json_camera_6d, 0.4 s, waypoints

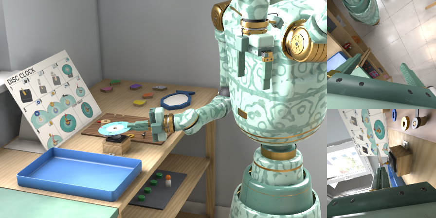R -114 62 1908, -99 9 12, 12 93 34, 0. L 229 -79 1399, 3 93 35, 40 32 -86, 110. Base. Camera 825, -3 -93 -36
{"right": {"position": [-0.114, 0.062, 1.908], "rotation": [0.086, -0.355, 0.931, 0.123, 0.931, 0.344], "gripper": 0.000}, "left": {"position": [0.229, -0.079, 1.399], "rotation": [0.918, -0.163, 0.362, 0.396, 0.316, -0.862], "gripper": 0.110}, "base": [0.000, 0.000, 0.000]}

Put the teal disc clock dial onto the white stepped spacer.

{"right": {"position": [-0.113, 0.082, 1.916], "rotation": [0.071, -0.359, 0.930, 0.127, 0.928, 0.349], "gripper": 0.000}, "left": {"position": [0.229, -0.079, 1.399], "rotation": [0.918, -0.164, 0.362, 0.396, 0.317, -0.862], "gripper": 0.110}, "base": [0.000, 0.000, 0.001]}
